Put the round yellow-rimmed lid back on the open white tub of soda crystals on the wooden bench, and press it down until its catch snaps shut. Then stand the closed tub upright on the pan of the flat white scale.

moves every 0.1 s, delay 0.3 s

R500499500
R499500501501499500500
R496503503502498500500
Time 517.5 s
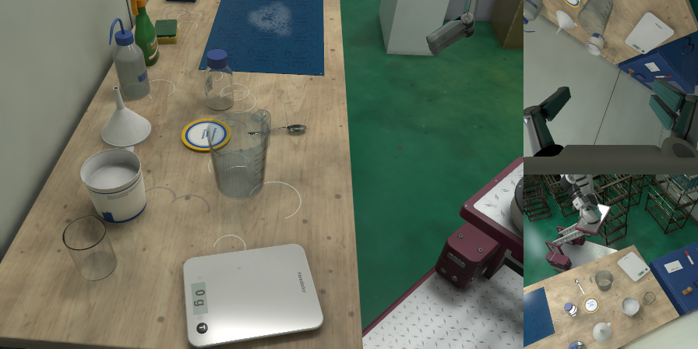C546 R549581407423561479547532418120e678528389

R492507506504495499500
R487511509507492499500
R482515512510489499500
R479518514511487499500
R478520515512487499500
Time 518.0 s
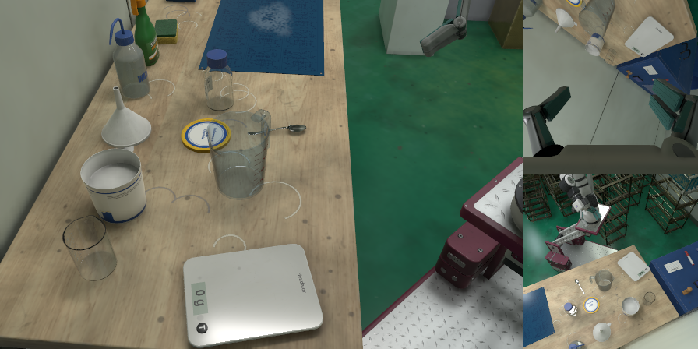C546 R547583409425562478552536423120e675527392

R478520515512487499500e459489512
R478520515512487499500
R478520515512487499500
R482517512510489499500
R488511509507493499500
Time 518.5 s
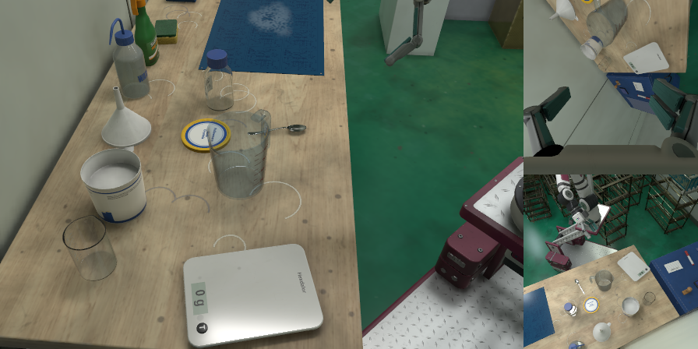C546 R535594417432569474570549447120e656521402

R493508506505496499500e477496491
R494507506504496500500e475496486
R493507505504496500500e477498491
R492506506504496500500e483500500
R491507506505494499500e491503516
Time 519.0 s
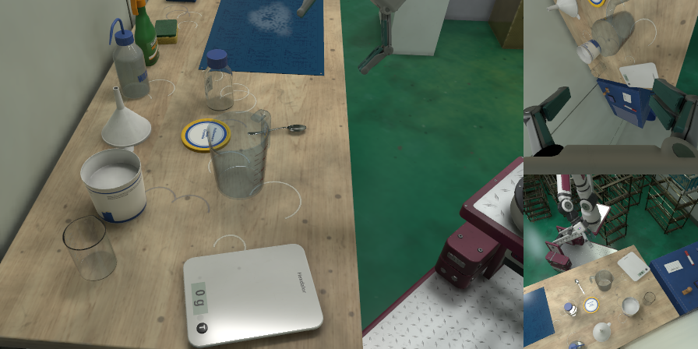C546 R527601422438574474578554467120e637517402

R489510507506493499500e497507532
R488511509507493500500e497508535
R486513510508492500500
R482516512510489499500
R479519513512487499500
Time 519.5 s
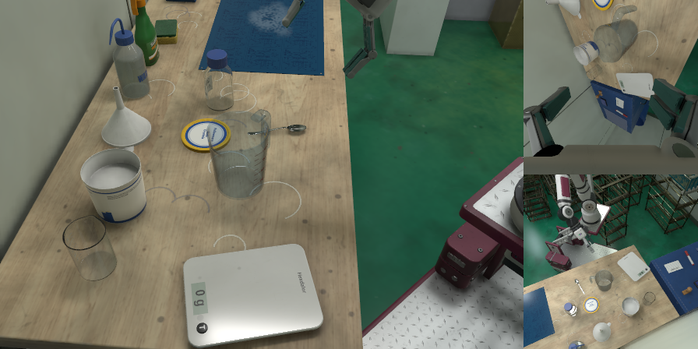C546 R522606426441577474581556481120e629518407

R478520514513487499500
R479520514512487499500
R479520514512487499500
R479520515513486499500
R478519514513486499500e475518520
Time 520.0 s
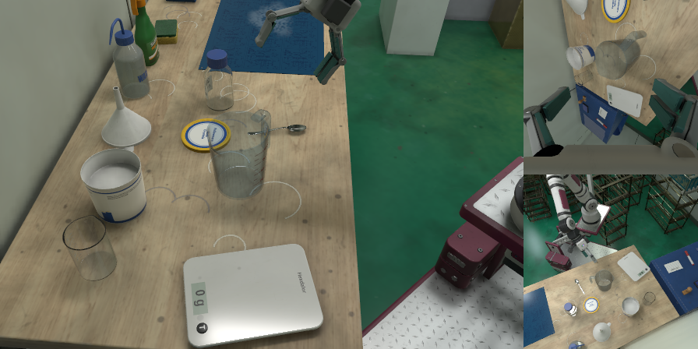C546 R512616433448583478583555511120e620525425

R478519514512487499500e477520522
R479519515512487500500e477520519
R479518515512487500500e478521517
R479518514513487500500e479524518
R479519514513487500500e479524517
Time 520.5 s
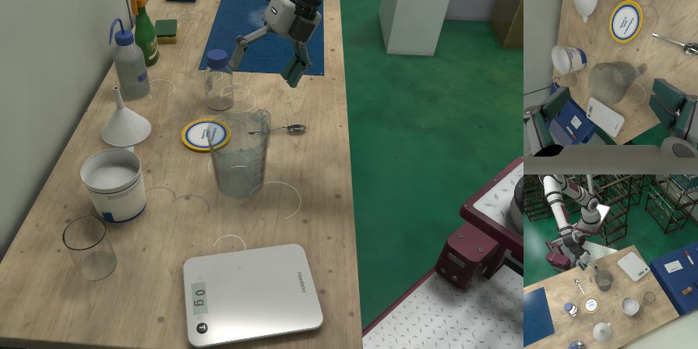C546 R499628442455588485577546545120e606535437

R479519514512487499500e478524514
R479519515512487499500e478526515
R479519515512487500500e480528515
R479518515513486500500e480528512
R479519514512487500500e480528509
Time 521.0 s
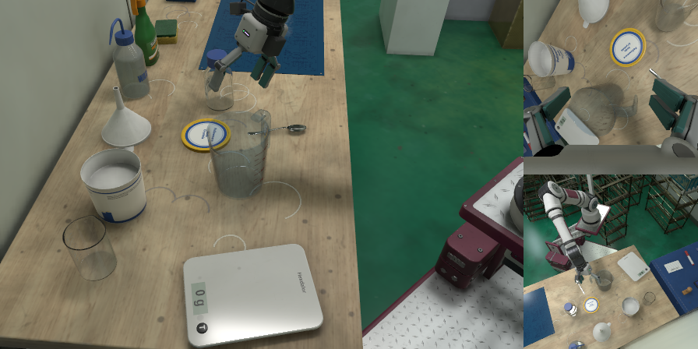C546 R488638449460591494564533570120e593548447

R480520513512488500500e481527508
R482524512511489500500e483529509
R486528509509490500500
R489535508508491500500
R492536505507492500500
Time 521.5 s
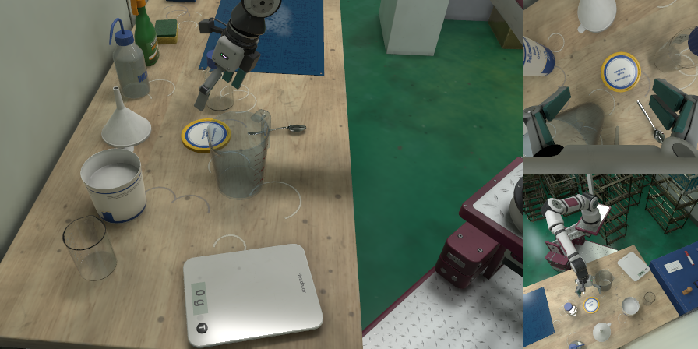C546 R476650458462592505544513589120e582564454

R494534504506494500500
R496527503505496500500
R498518502503497500500
R499509500
R501503500
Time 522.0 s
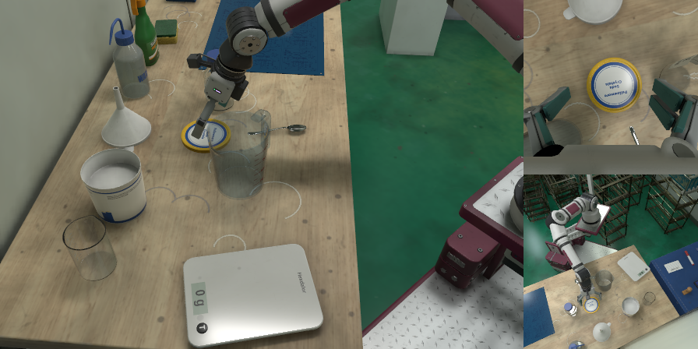C546 R469671463462592512528499596120e574578455

hold
R501498500
hold
R501500500
R502503501501500500500
R502507502
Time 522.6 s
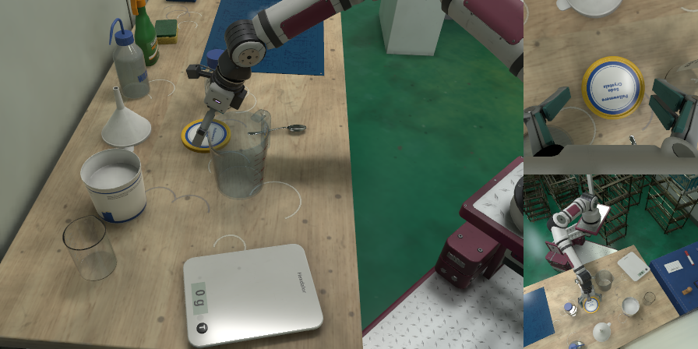C546 R469675463462591513526497597120e571582455

R501510502
R499511502
R497508502
R496505502
R495502501
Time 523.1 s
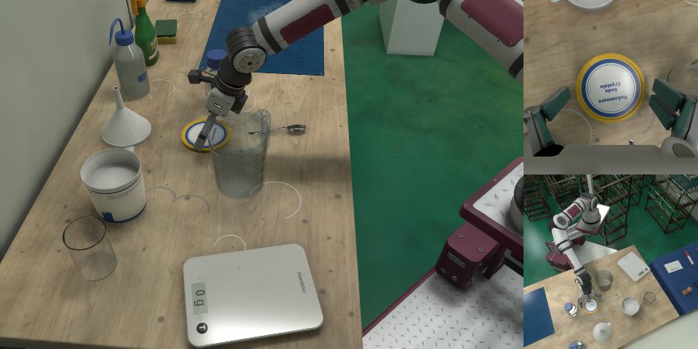C546 R469679464462591514526496597120e571583456

R494501500
R495500501
hold
R499499500
R500499500500500501488
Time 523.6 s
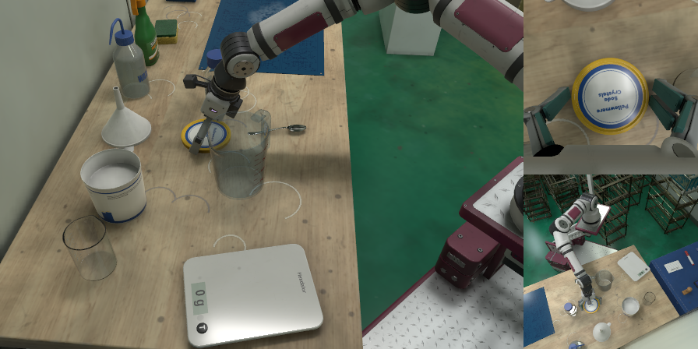C546 R466682465462591514526496597120e568588455

hold
hold
hold
hold
hold
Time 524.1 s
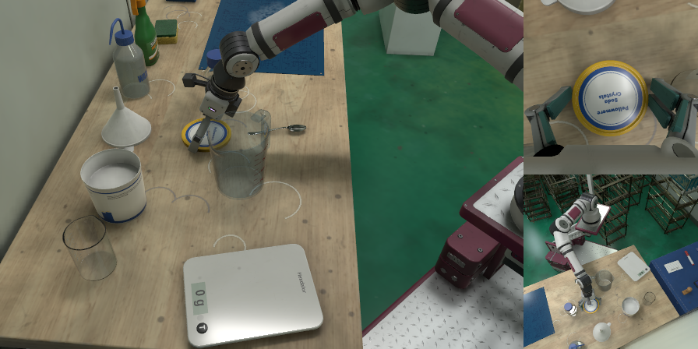C546 R466682465462591515526495596115e568588455

R499495497499499501490
R498487495
R497474493
R496463490500500501500e503478493
R494456485501499502500
R491455480501499502500
R487464473501499502500
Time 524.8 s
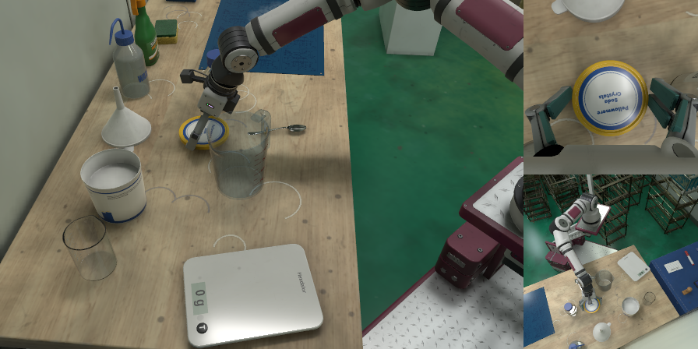C546 R464677464461591514525497597115e569585455

R482472465501499503500
R479481458501499504500
R477487453501498505500
R476489451502498505500e482501480
R477490452502499505500e481502478
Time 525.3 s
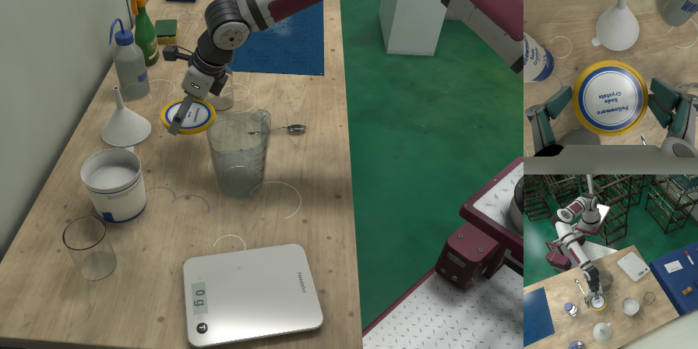C546 R458657451457589515524496597115e567574447

R477492453501499504500e480502474
R478493455501498504500
R481496460501499503500
R484498466501499503500
R489501476
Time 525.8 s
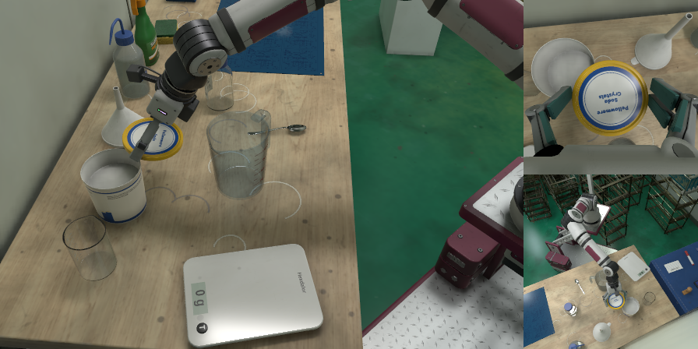C546 R445652427450585516522495597115e557573435

R494501487
R498500495
hold
hold
hold
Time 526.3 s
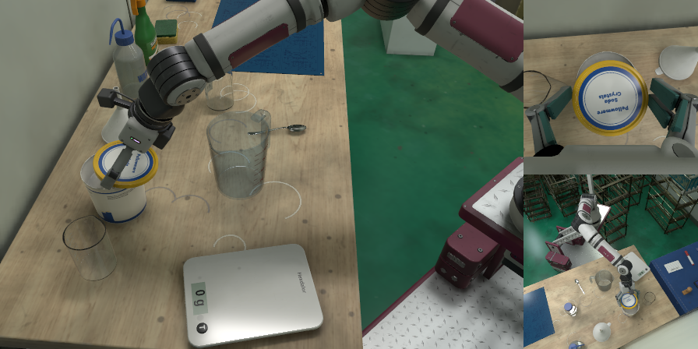C546 R436652410446582516521495598115e549576425

R501498499
R499498500
R495499501
R491499501
R488500501
R488500502
R491500502
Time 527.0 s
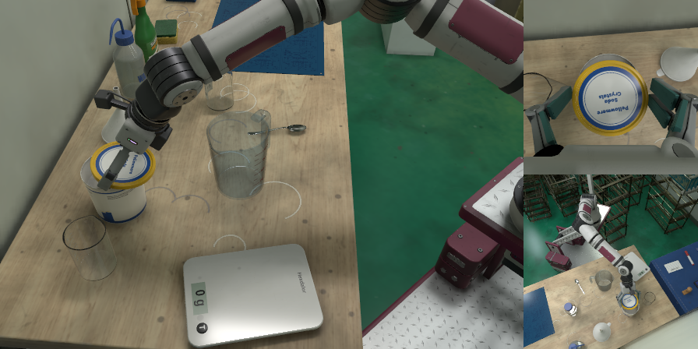C546 R434652409446582516520495598115e548577424

R494499501
R495498501
R495499501500501499500
R496501501499501496500
R498502500499500493500
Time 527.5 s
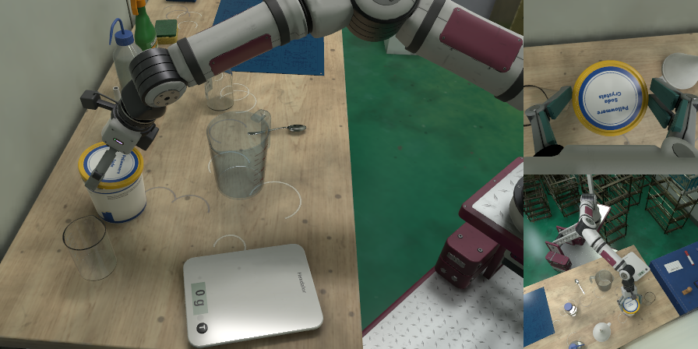C546 R429653410446582516520495598115e545583421

R499504501499500492500
R499504501499500492500
R500503500499500493500
R501502500499500496500
hold
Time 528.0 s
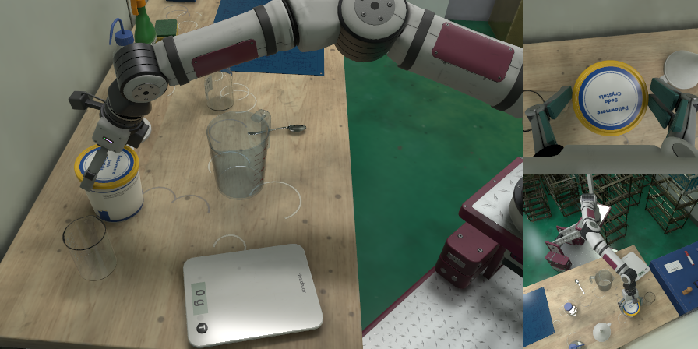C546 R426654411454587514521495598115e541590417

hold
R501500500501500499500
hold
hold
hold
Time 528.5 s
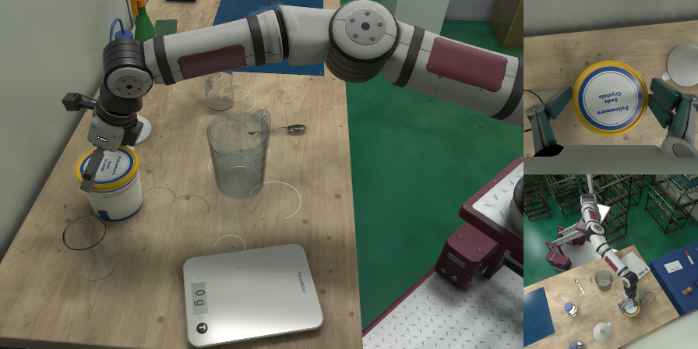C546 R426655411460591512520496598115e538595412

R501498500
hold
hold
hold
R501498500500500500510
hold
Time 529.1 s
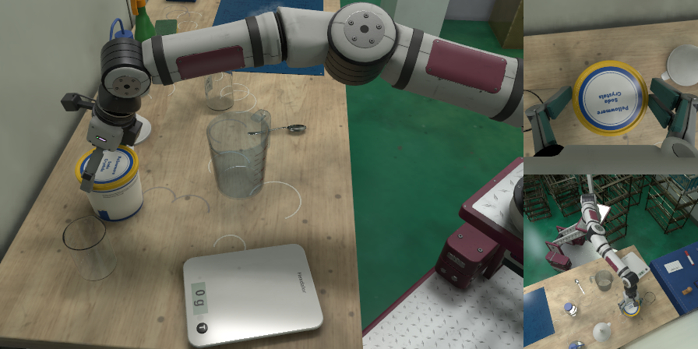C546 R426655411461591513520495598115e537595411

hold
hold
R501494499
R501484499499500500500
R500478499498500500500
R500482498496501500500
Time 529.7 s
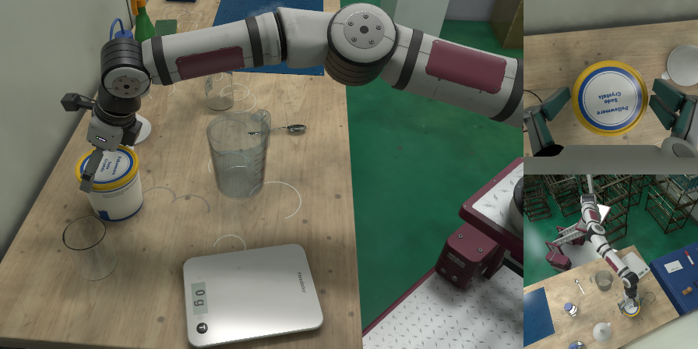C546 R426655411461591513520495598120e537596411

R500489497496500501500
R500494499498500501500
hold
hold
R501498500500500500460
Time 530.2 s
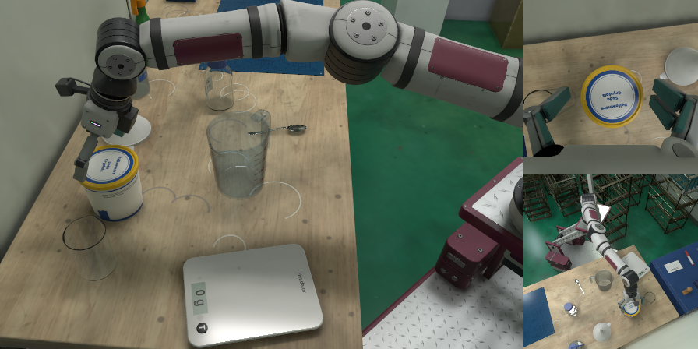C546 R426648410460591509520500598120e538594410

R501498500500500500460
R502498499500500500460
R502498499500500500460
R501497500500500500460
R501498500500500500460
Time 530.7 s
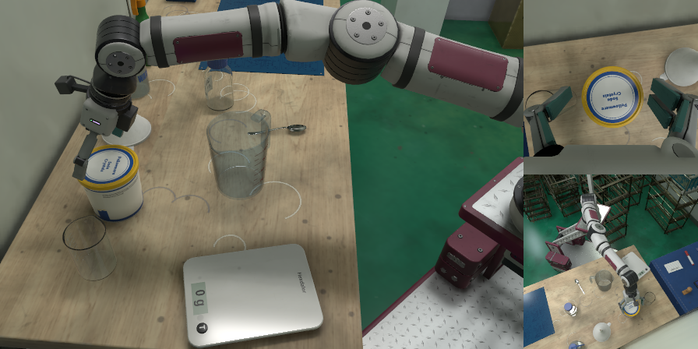C546 R425648410460591508520500598109e537594410

R501498500500500500460
R501498500500500500466
hold
hold
hold
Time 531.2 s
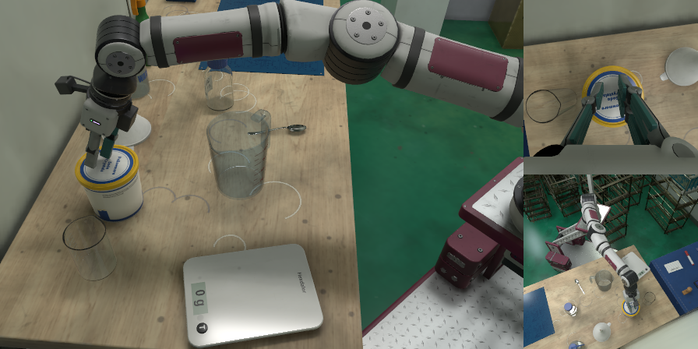C546 R426648410460592508520500598024e537594410

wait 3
R502496499
hold
R502496500
hold
hold
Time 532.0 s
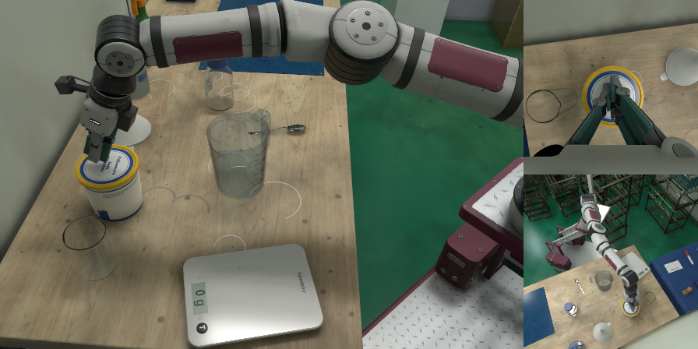C546 R426648410461592508520500598000e537594410

hold
R501499500
R501502500
R501504499
R501504499
R501503500
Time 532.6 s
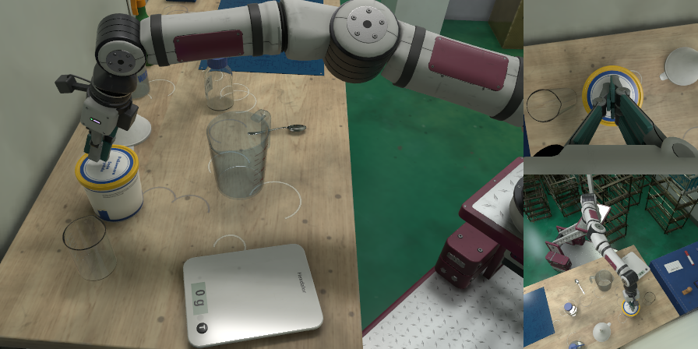C546 R426647410461592508520500598000e538593410

R502503500
R502504500
R501506500
R501508500
R501511500
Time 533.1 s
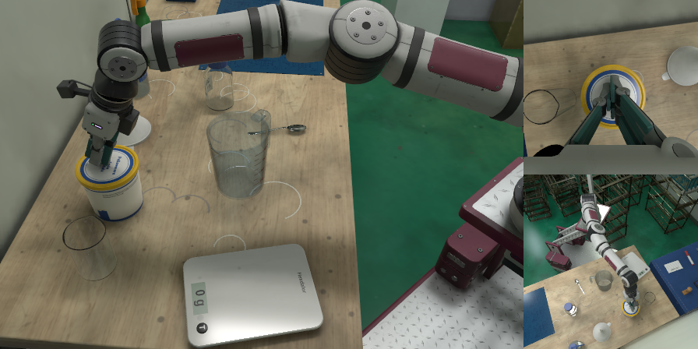C546 R426650410460591508520500598000e538594411

R501513500
R501515500
R501517500
R501519500
R501522500
R501524500
R500499500500500500500
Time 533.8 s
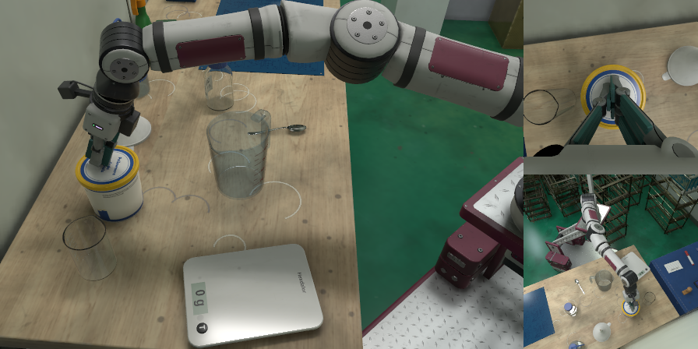C546 R426650410460591508520501598000e538595411

R500499500500500499500
hold
hold
hold
hold
R501495500501500500500
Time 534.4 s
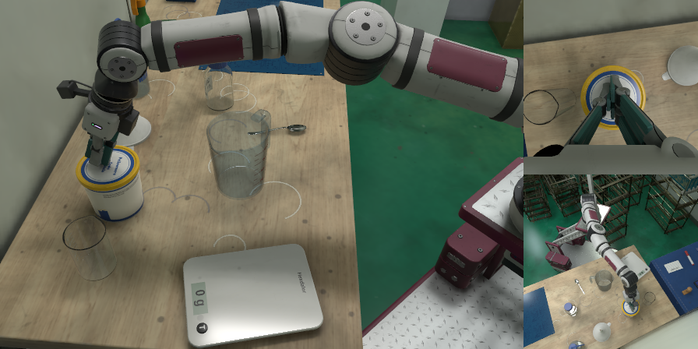C546 R426650410460592508520501598000e537595410

R502490500501500500540
R507489498500500500540
R512493498500500500540
R509496498500500500540
R504498499500500500540
R501498498499500500540
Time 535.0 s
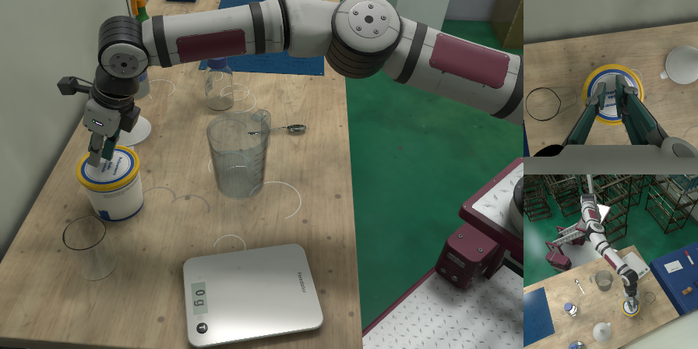C546 R427648409461592508521500598028e538592412

R501497500500500500540
R501497500500500500529
hold
R501499499
R503503499
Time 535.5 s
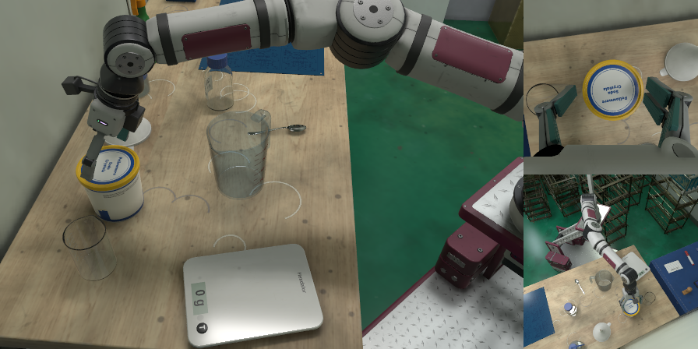C546 R429648409461592509521500598114e540590415

R505509500500500501500
R506515501
R506518501
R501519501500499500500
R495517502
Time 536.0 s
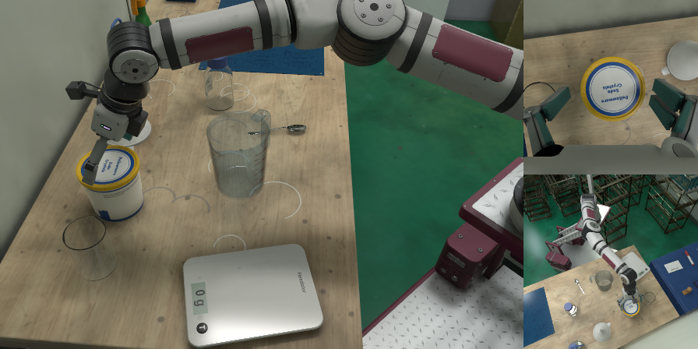C546 R430651409460591508521500598120e540590416

R493514502
R493510501
R495506501
R497503501
hold
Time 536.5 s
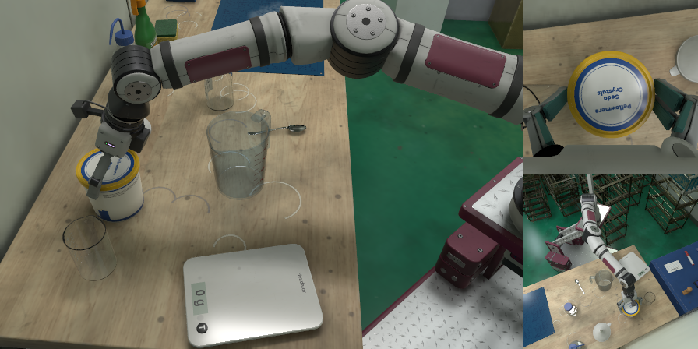C546 R428660410460591508520500598120e539596417

R500498499
R501498500500500501488
R501498500
hold
hold
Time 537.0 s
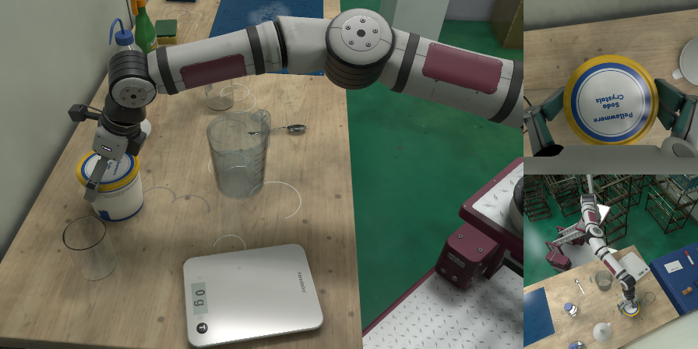C546 R426662411460591508520500598120e538599414

hold
R501497499500500500492
hold
hold
hold
R502492499
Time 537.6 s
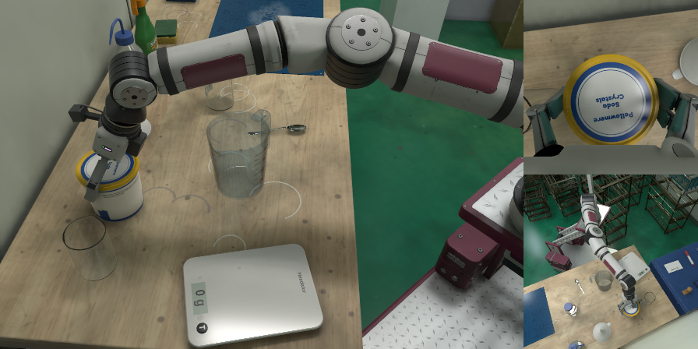C546 R426663411460591508520500598114e538599414

R505486498
R510480494
R517477488500499500500
R525477481
R533481477499499500500
R540487472499498500500
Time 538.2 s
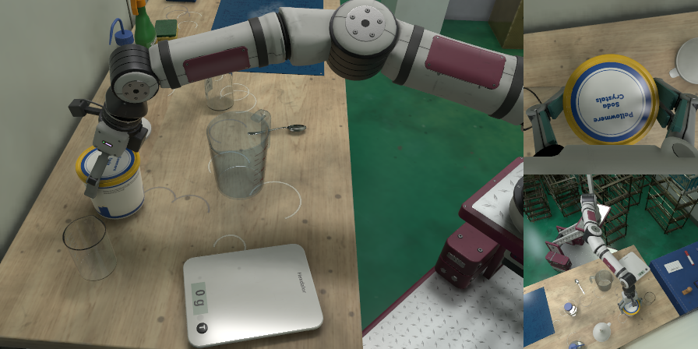C546 R428658409460591508520500598114e539595416

R543492470500498499500e521464510
R544495468500498499500e518466503
R544495469e517469501
R544494469499498499500e517471499
R543494469
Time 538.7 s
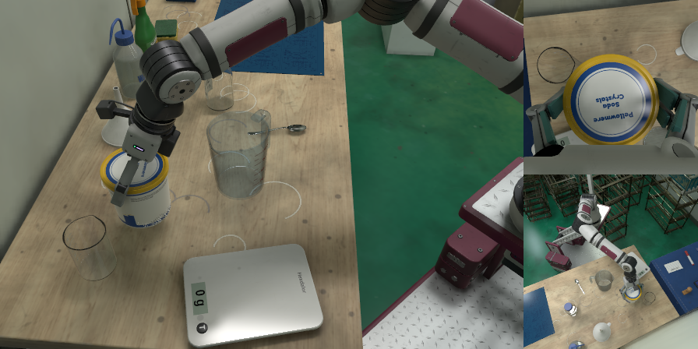C546 R443651398459591507518500598114e550575425

R542496469500498499500
R543495470
R542498471500499499500
R539502472500498499500
R537505473
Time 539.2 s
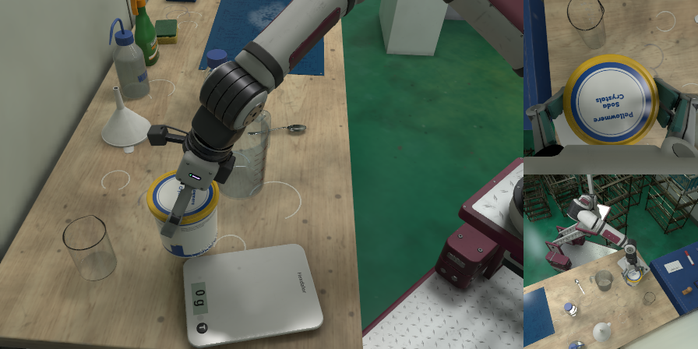C546 R469650380459591506515500599114e559559423

R535507475
R530507478e502490486
R525507483e501492488
R518504488e501495492
R511502493
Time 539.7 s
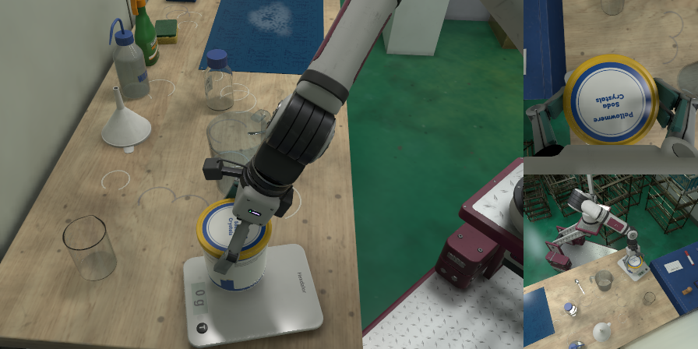C546 R489652365459591505513500599114e563550417

R506500496
R503498499500499500500
hold
hold
R500498500
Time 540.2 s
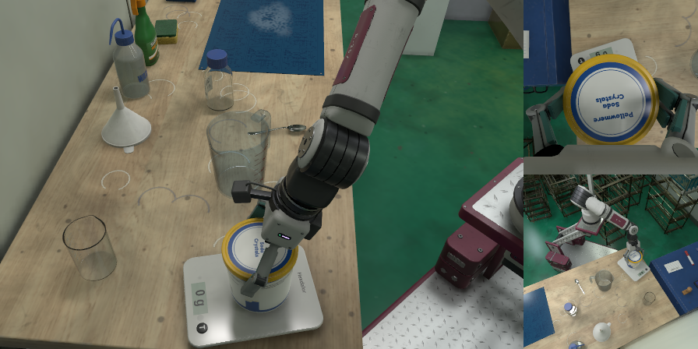C546 R497655359459591505513500599114e564548413

hold
R501499500
R501501500
R501503500
R501504500
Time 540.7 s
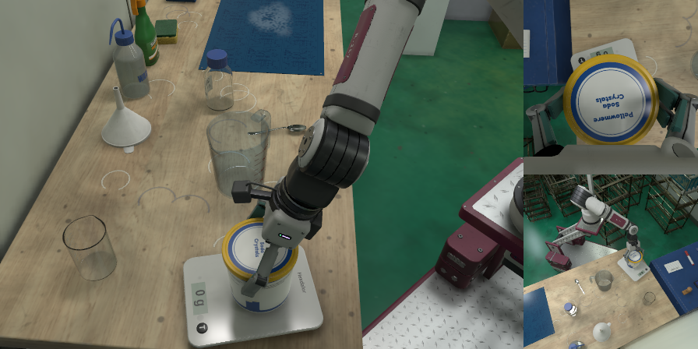C546 R497655359459591505512500599114e564548413

R501504500
R501503500
R501503500
R501503500
R501503500
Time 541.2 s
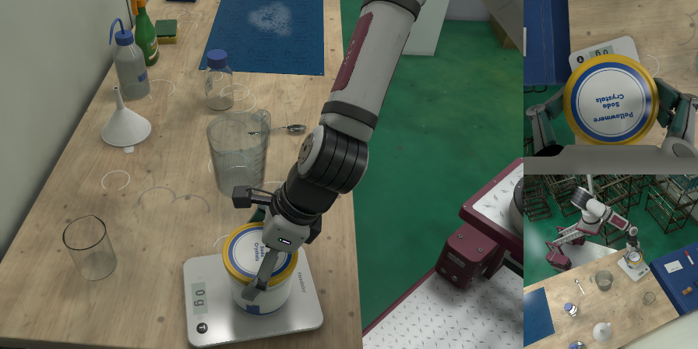C546 R497658359459591505512500599114e562549413

R501498500
hold
hold
hold
hold
